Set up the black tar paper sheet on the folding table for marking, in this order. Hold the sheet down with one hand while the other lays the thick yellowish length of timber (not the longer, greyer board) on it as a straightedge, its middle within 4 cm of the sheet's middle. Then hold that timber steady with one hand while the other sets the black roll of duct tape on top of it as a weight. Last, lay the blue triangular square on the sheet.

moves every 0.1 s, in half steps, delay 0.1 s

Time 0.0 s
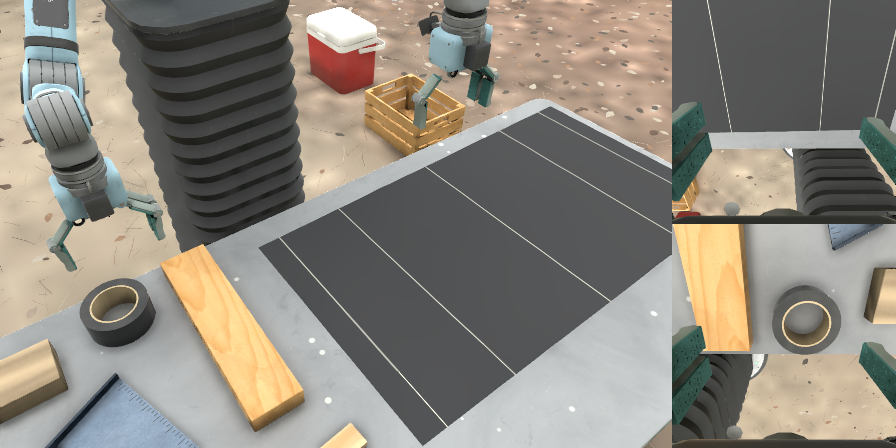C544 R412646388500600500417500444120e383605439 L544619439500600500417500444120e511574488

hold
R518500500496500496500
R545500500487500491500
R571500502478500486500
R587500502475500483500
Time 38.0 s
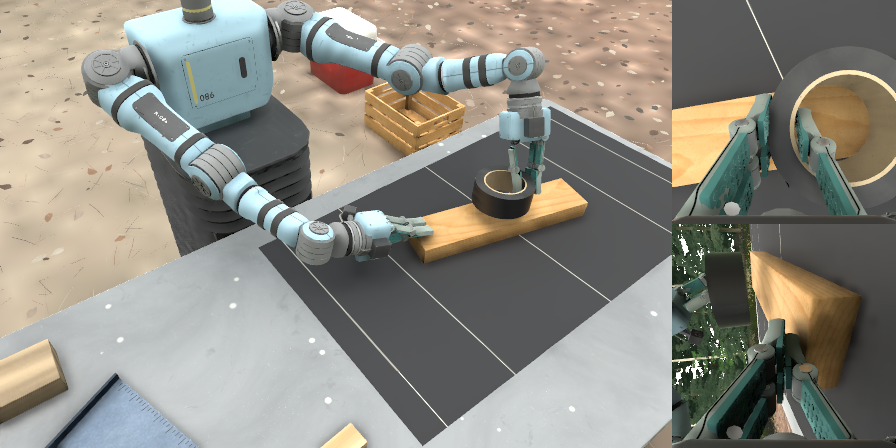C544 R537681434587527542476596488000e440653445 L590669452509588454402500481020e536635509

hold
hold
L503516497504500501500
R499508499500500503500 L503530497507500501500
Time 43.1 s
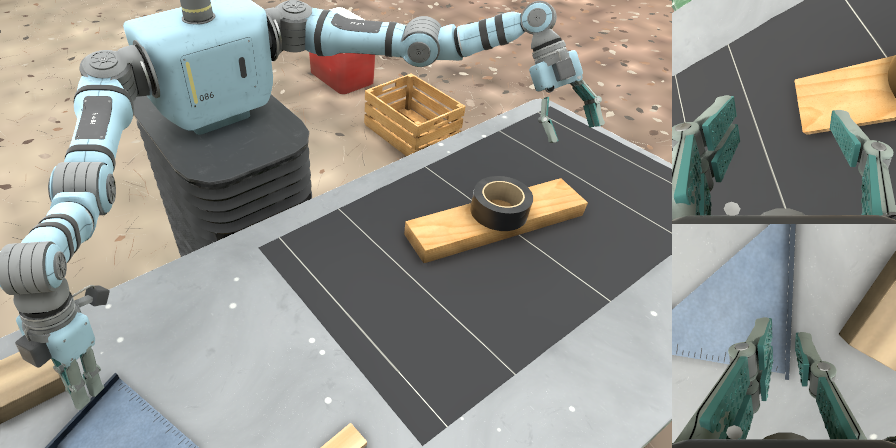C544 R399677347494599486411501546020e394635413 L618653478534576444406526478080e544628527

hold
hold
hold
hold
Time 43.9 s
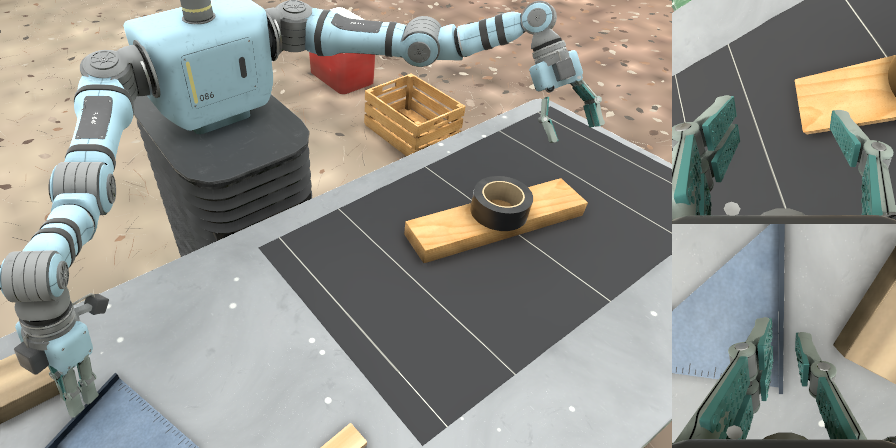C544 R398681347491598485412499547020e394637413 L618653478534576444406526478080e544628527

R499524501
R499508501
hold
hold
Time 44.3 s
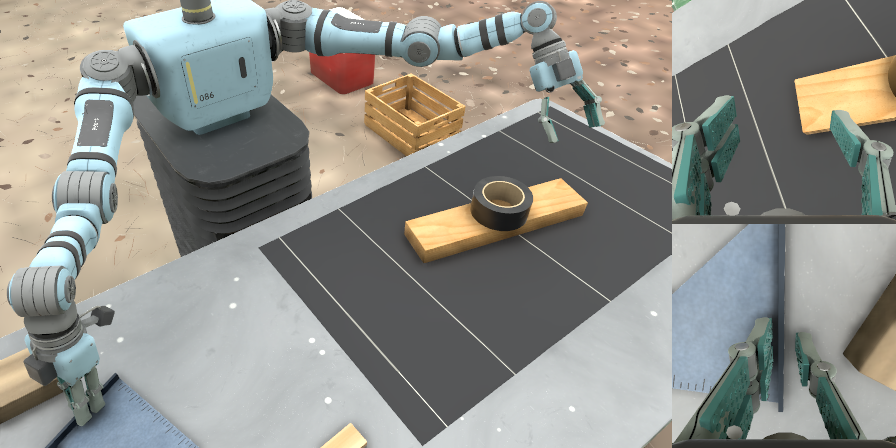C544 R398687347492599485412500547020e393641414 L618653478534576444406526478080e544628527

R500500500500500500480
hold
hold
hold
hold
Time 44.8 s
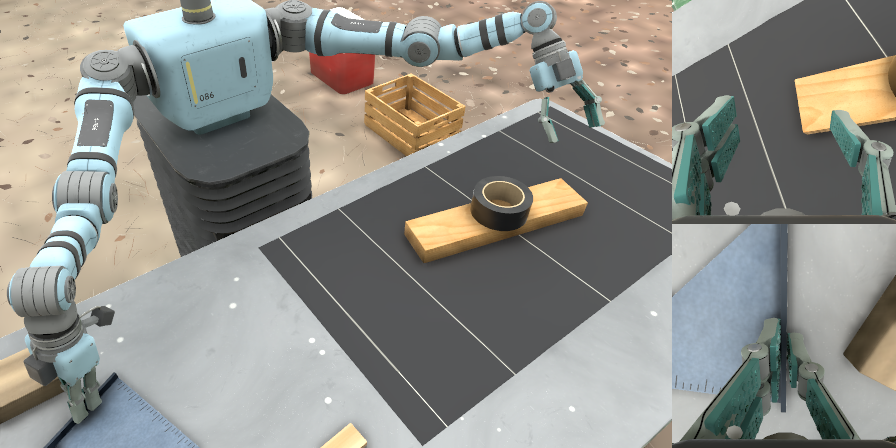C544 R398687347492599485412500547006e393641414 L618653478534576444406526478080e544628527

hold
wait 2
R501466499
R507436501497498500500
R528436511493490499500
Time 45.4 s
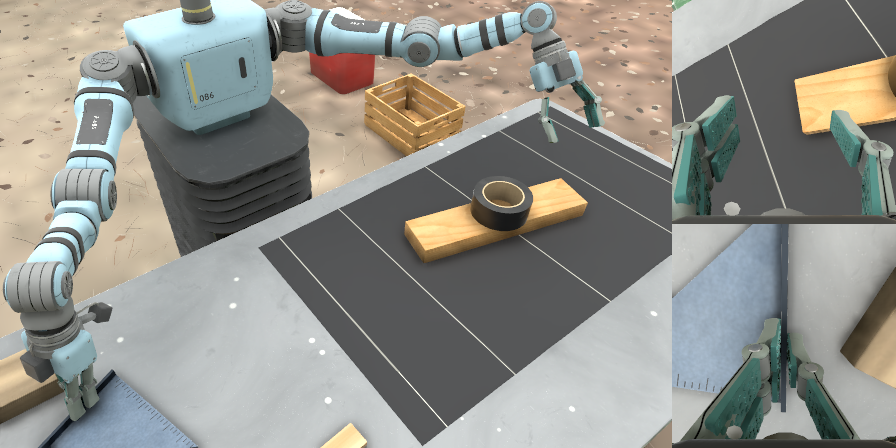C544 R399682347492599485412500547005e393639414 L618653478534576444406526478080e544628527

R551450521489480498500
R568472529486472498500
R575490533486468498500
R577496537484466497500
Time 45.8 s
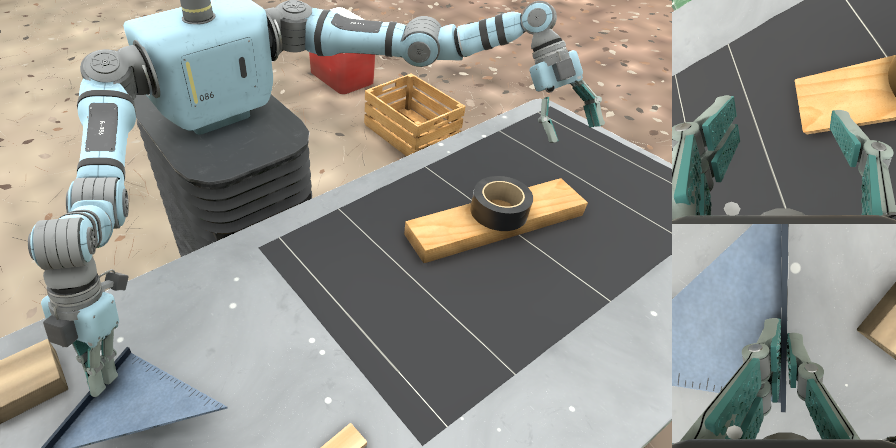C544 R410673351496596474405505532005e396646415 L618653478534576444406526478080e544628527

R576498538483468495500
R577500537484468497500
R581500538486466498500
R586500542489464498500
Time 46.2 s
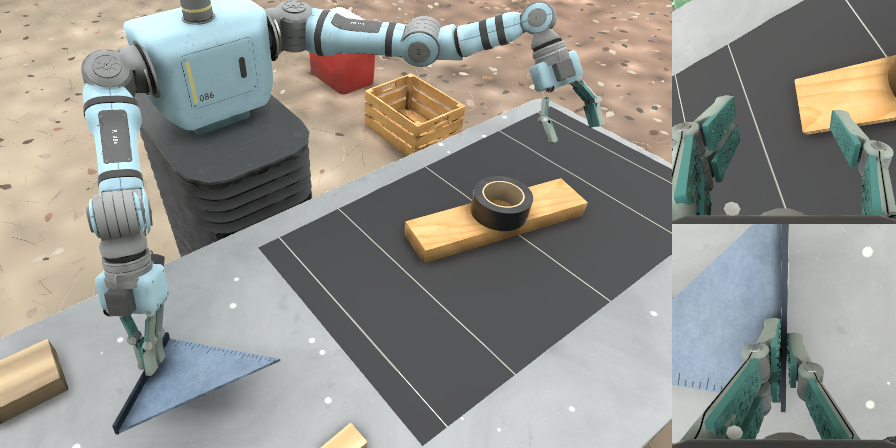C544 R427673359505592461401508506005e402657421 L618653478534576444406526478080e544628527

R589502545491464498500
R592504550496464499500
R594502551500464500500
R594502551501462501500
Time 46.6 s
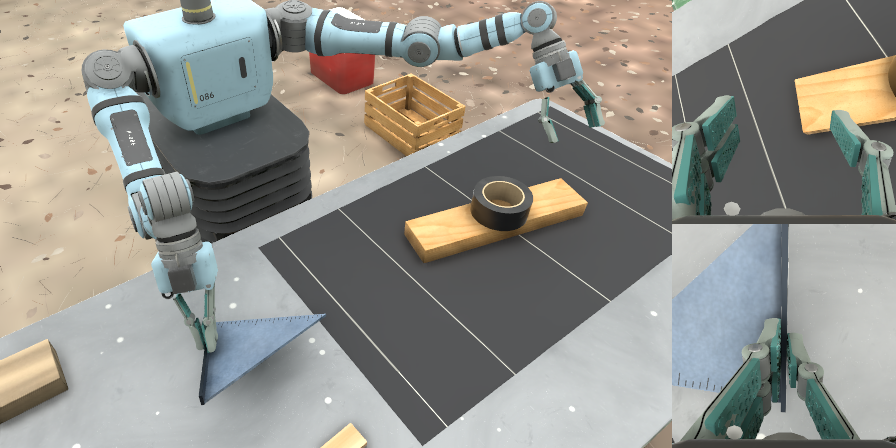C544 R447674368516590459402507479005e413663428 L618653478534576444406526478080e544628527

R594502551504462501500
R589502553506464505500
R584502553507464507500
R582502552509466508500
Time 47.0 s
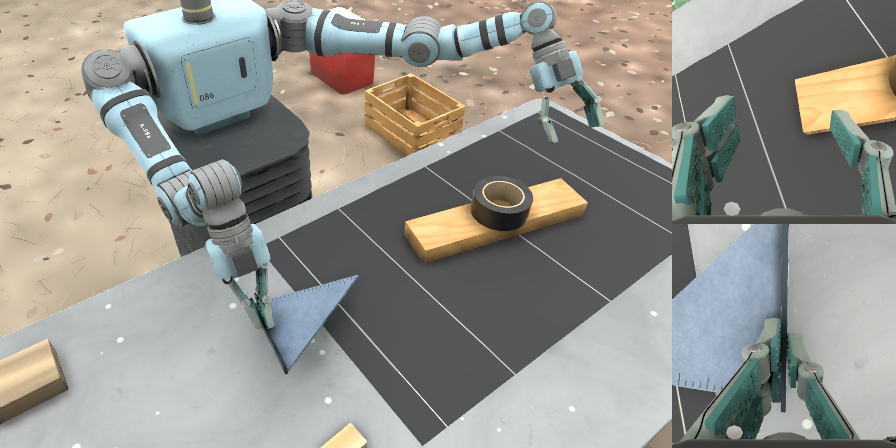C544 R465675378521592466410505456005e426660435 L618653478534576444406526478080e544628527

R578504551509466511500
R574506550509466511500
R574506550510468509500
R569506549510470509500
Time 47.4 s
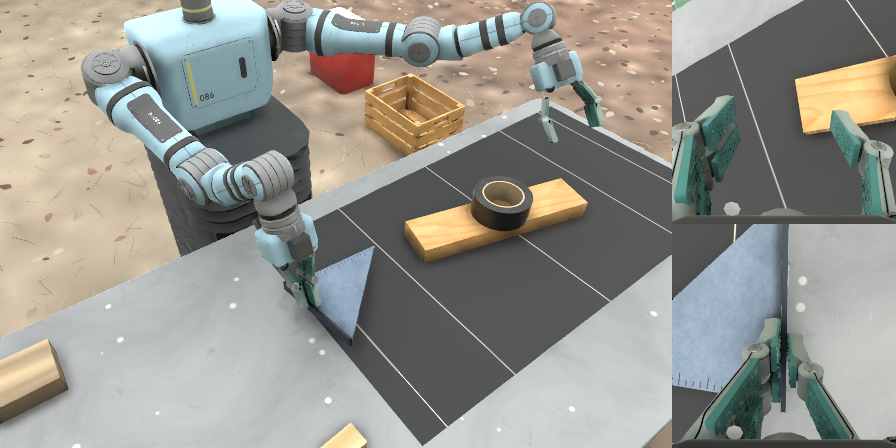C544 R485676390519596480426500432005e436651439 L618653478534576444406526478080e544628527

R561504543509472508500
R544502532506480505500
R525500520503488503500
R510498509503494500500
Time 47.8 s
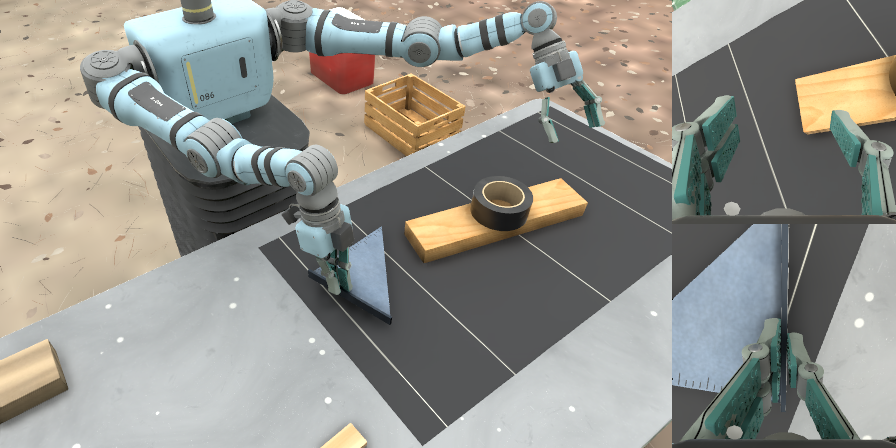C544 R497678398514598488440499420005e443636441 L618653478534576444406526478080e544628527

R503498503
hold
hold
R497516500501500499500
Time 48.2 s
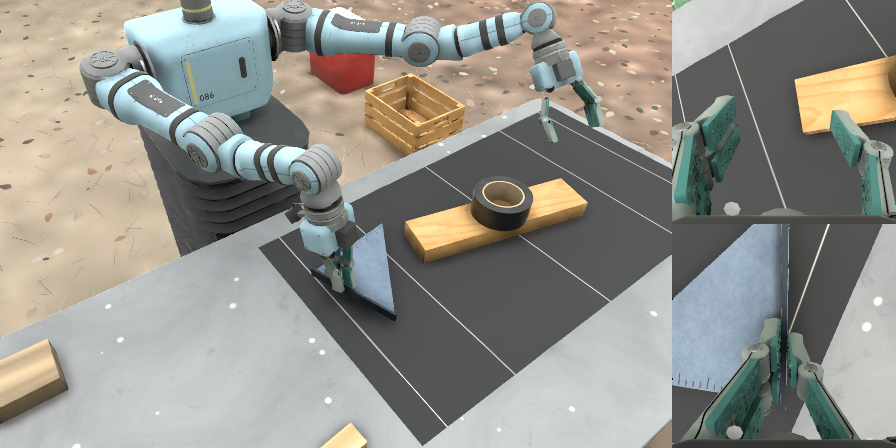C544 R498678399515598490441500419005e443634441 L618653478534576444406526478080e544628527

R499534501504500496500
R499540501505500497500
R499536501504500498500
R499520501
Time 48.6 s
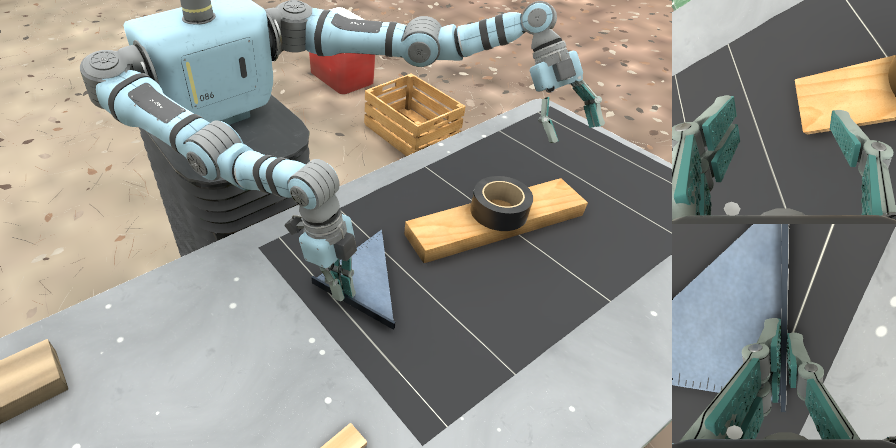C544 R497685399516598492441503419005e442638441 L618653478534576444406526478080e544628527

R499506501500500497524
hold
hold
hold
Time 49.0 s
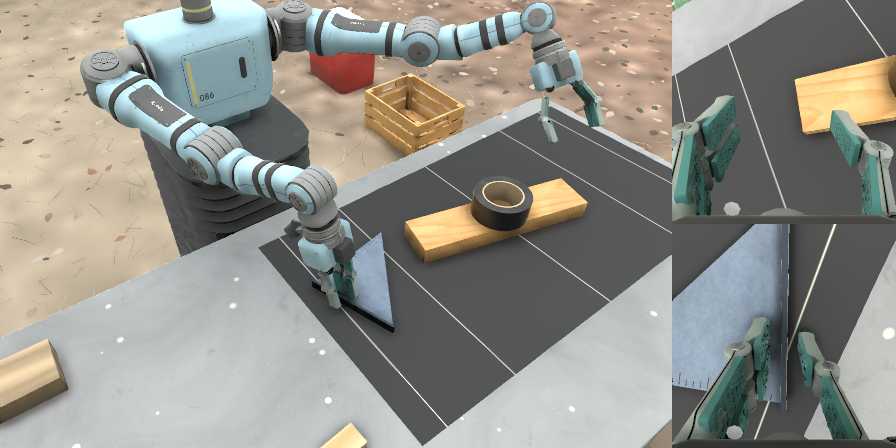C544 R497687399517598492441504419030e442641441 L618653478534576444406526478080e544628527

R500500500
hold
hold
R497468497499498499540
R493440493497498495540
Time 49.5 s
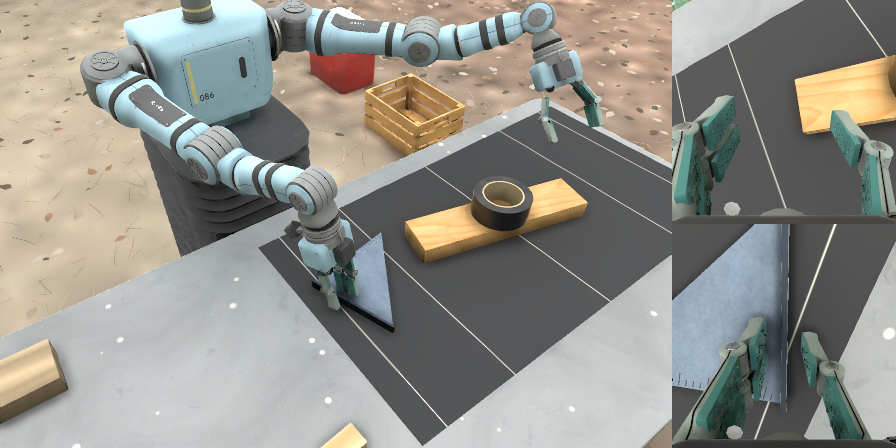C544 R497686399517598492441504419030e442641441 L618653478534576444406526478080e544628527

R481446488495500490540
R469464486491502486533
R459476480486500482500
R455480476485500481500
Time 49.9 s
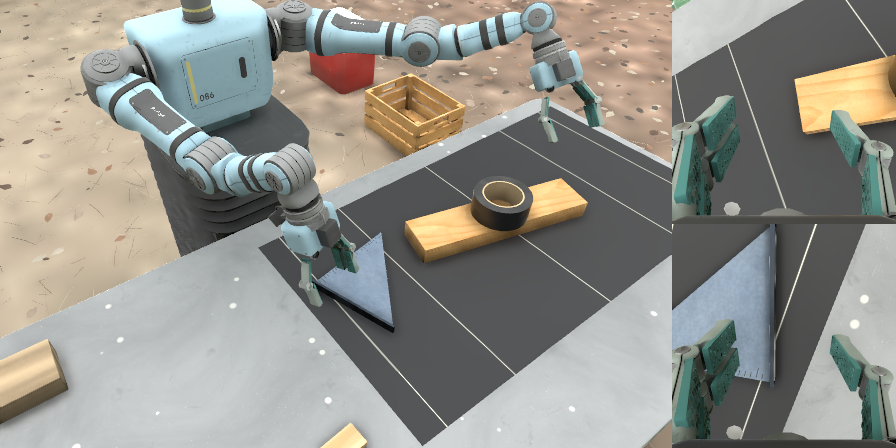C544 R493675397526595486442504419080e440646441 L618653478534576444406526478080e544628527

R458482478486500482500
R466486483488500487500
R481494491
R494498497
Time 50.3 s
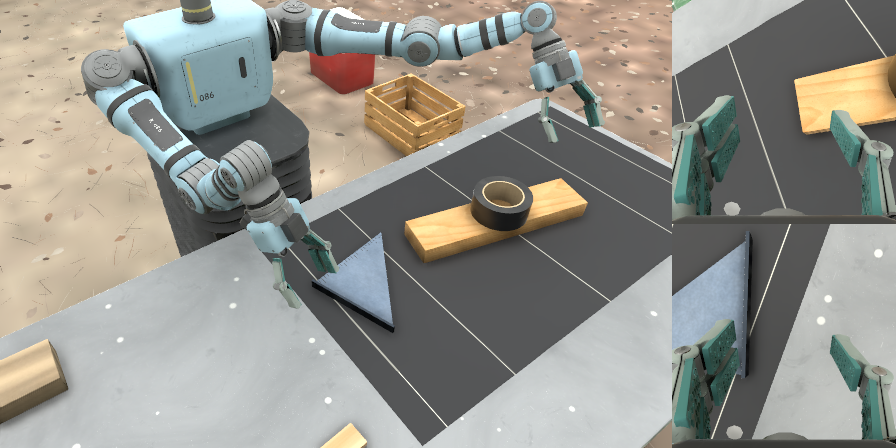C544 R484672393538590477443503418080e434659442 L618653478534576444406526478080e544628527

hold
hold
hold
hold
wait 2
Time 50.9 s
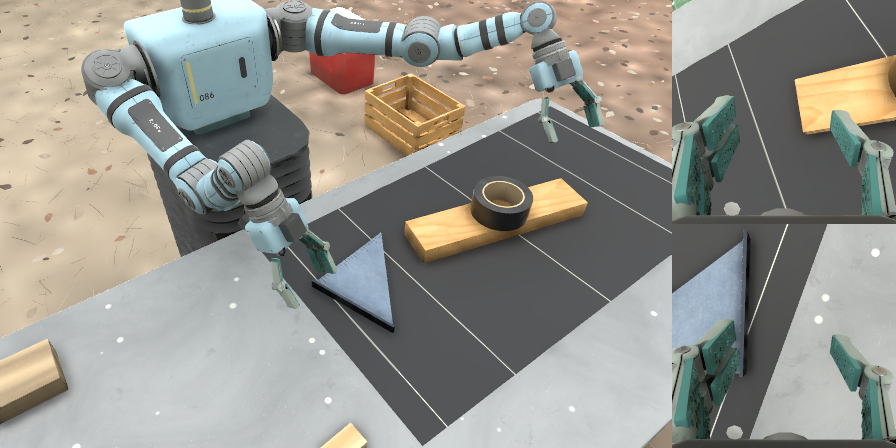C544 R484672393537590477442503418080e434659442 L618653478534576444406526478080e544628527

hold
hold
hold
hold
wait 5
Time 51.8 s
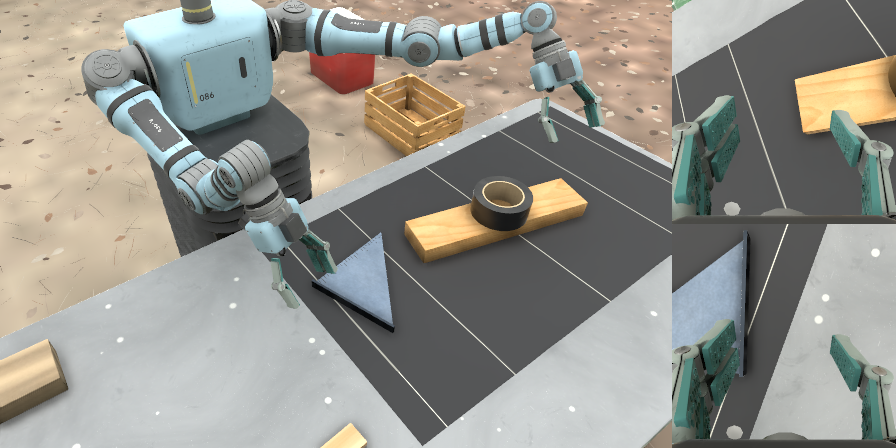C544 R484672393537590477442503418080e434659442 L618653478534576444406526478080e544628527

done
